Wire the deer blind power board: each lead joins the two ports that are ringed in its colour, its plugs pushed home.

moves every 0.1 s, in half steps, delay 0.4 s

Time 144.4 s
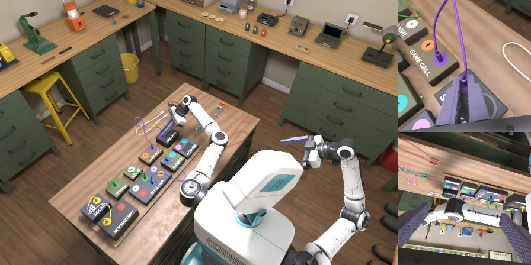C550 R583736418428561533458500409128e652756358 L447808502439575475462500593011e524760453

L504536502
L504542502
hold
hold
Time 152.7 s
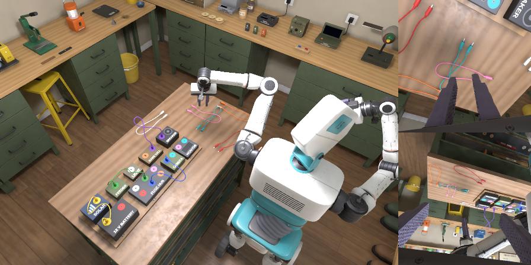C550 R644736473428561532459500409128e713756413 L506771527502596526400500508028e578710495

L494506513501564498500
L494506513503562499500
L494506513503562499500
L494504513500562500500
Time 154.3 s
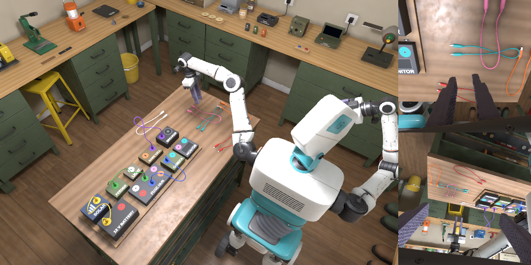C550 R644736473428561532459500409128e713756413 L500776538526596486547501588028e540710499

L497510507498564499500
L497512507498564499500
L495514511498562499500
L493514515498562499500
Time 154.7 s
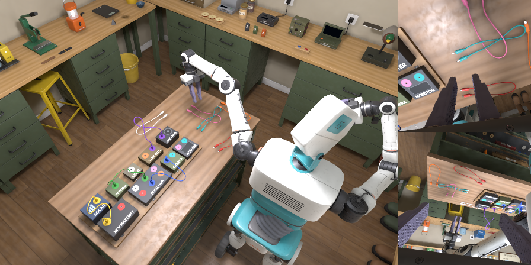C550 R643736473428562532459500409128e713756413 L498778541518595474583500556028e536716502

L493516516498564499500e520502505
L494520513497564501500e533492500
L498522505497562501500
L500520500497562501500
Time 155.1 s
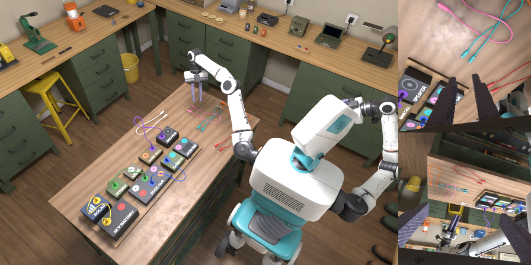C550 R644736473428562532459500409128e713756413 L498780543503595468599500510028e540719504

L504520495499564502500
L506522492499564502500
L505522489497562503500
L505522489497562503500
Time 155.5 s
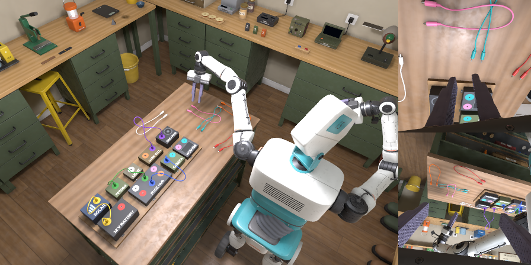C550 R644736473428562532459500409128e713756413 L496785546487594468593500462028e547718505

L508522488498562504500e538458465
L508524486498564504500
L507524484498564505500
L507526484499562506500
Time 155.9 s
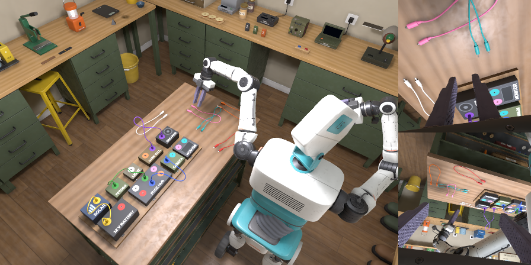C550 R644736473428562532459500409128e713756413 L497790544472593477564500423028e560711501

L510528483499562506500
L511530481499562506500
L512532479501560507500
L510532478503556508500
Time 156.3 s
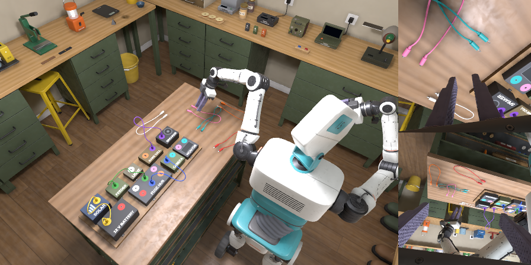C550 R644736473428562532459500409128e713756413 L499795541461592492519500402028e567702492

L510532478504550506500
L511528481502540505500
L509522484503528503500
L506512492503514503500
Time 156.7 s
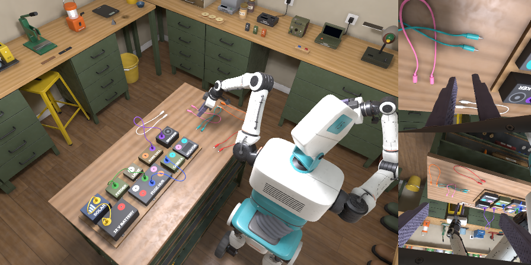C550 R644736473428562532459500409128e713756413 L501802537457589513472500404028e567694483

L501504498502504501500
hold
hold
hold
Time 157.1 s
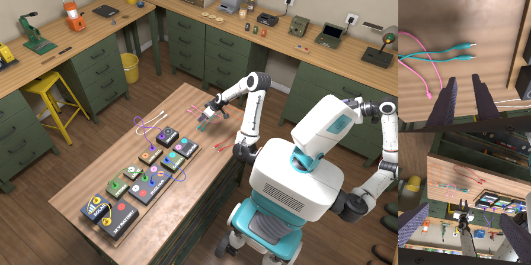C550 R644736473428561532459500409128e713756413 L504808532459587528443500418028e563690480

hold
L492492514498482499500
L485486528497464501500
L482482540499452502500
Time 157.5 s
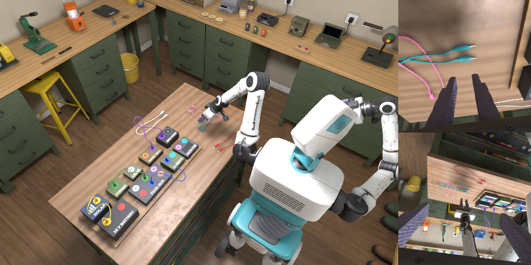C550 R644736473428562532459500409128e713756413 L504809532460586530441500419028e562690479

L479478546500444500500
L479478547500440500500
L479486546500440500500
L489506530500440500500
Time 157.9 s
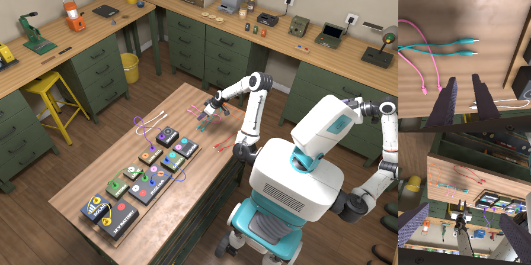C550 R643736473428562533459500409128e713756413 L502806536455587521457499410028e566693482

L499524508502440501500
L511526481502440501500
L523518460500440500500
L527510451500442500500
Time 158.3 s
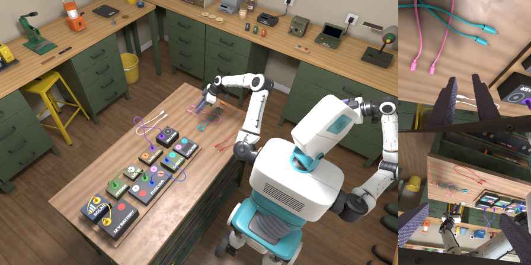C550 R644736473428562533459500409128e713756413 L497803546450587498502499400028e572706494

L525506450502442501500
L524504452500444500500
L522502457501450498500
L517502466500462500500
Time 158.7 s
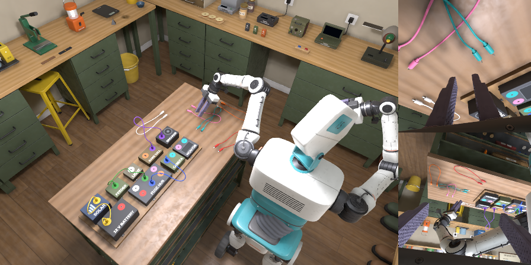C550 R644736473428562533459500409128e713756413 L500808541456587476547499412028e572719503

L513500475500472500500
L506500487500484500500
hold
L500500500
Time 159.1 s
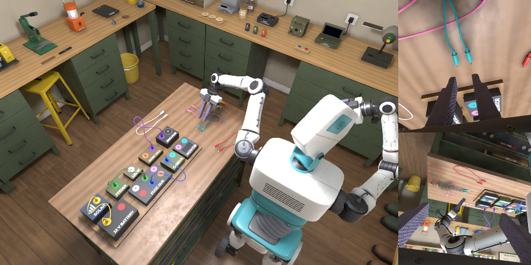C550 R644736473428562532459500409128e713756413 L505808531469587461578500438028e572722504

hold
hold
hold
L501526498485500509496
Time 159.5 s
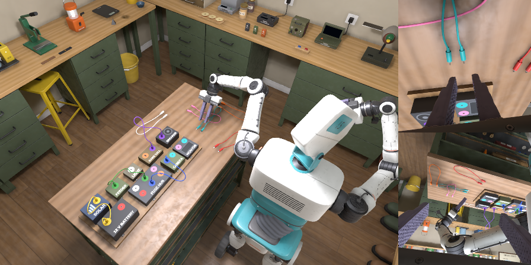C550 R644736473428561532459500409128e713756413 L507808528473587458584500446028e572722505

L502552496473502516500
L499562497469502519500
L501558498476500515500
L501548498487500509500
L498538499
L500528500
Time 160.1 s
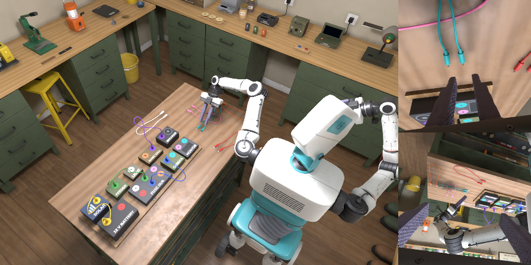C550 R644736473428561533459500409128e713756413 L507814528467580450584500445028e573732508

L502520501501500498476
L502510501
L500506500
hold
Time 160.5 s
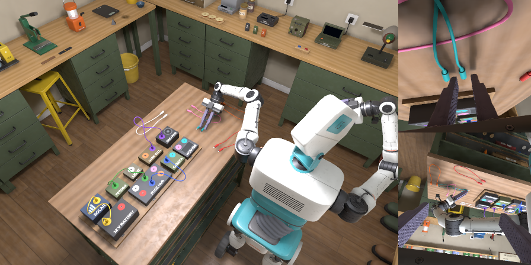C550 R644736473428562532459500409128e713756413 L507825528461570440584500445024e571747511

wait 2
L498474499
L497442497503496497500
L493410492511486494500
L484392486520476489500
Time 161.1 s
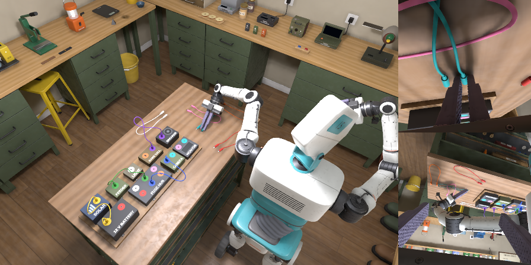C550 R644736473428561532459500409128e713756413 L507827528461570440584499445011e571748511

L475390482525470489500e460394477
L472396489525468489500
L481412529524470491500
L494430572526472492500
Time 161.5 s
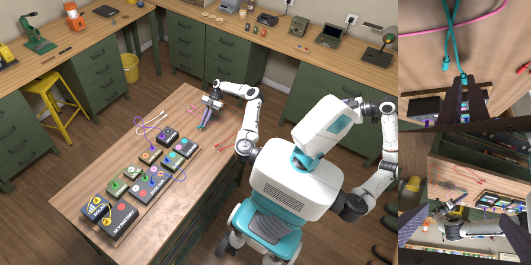C550 R644736473428561532459500409128e713756413 L506815527466574442586500449011e571738510

L505450596527472494500
L514464605528470495500
L527470600532468497500
L536470591538464498500
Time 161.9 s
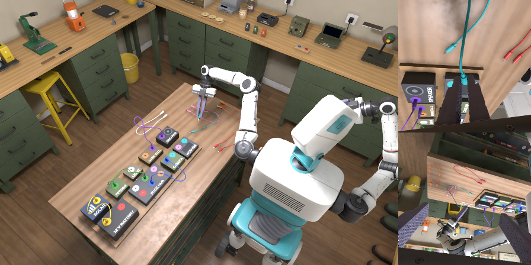C550 R644736473428561532459500409128e713756413 L501792527486587453596500471011e560719505

L528460583541462501500
L509448577540462503500
L475436559539466507500
L448426538535468509500
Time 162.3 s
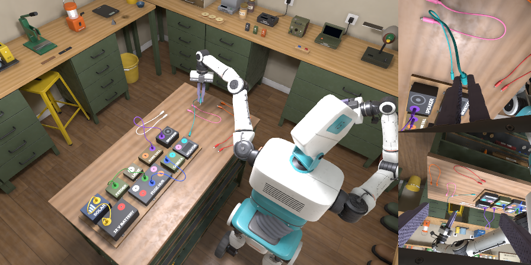C550 R643736473428561532459500409128e713756413 L504783549498596470600500494011e547720506

L444412523533470510500
L453402516530472511500
L469396515527474512500
L485392518527474514500e518462469
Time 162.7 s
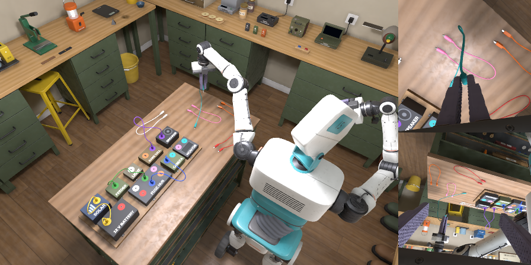C550 R644736473428561532459500409128e713756413 L505772565500600500598500522011e546714502

L496398518526474516500
L504410515524478515500
L510430511518482513500
L510450507513486510500
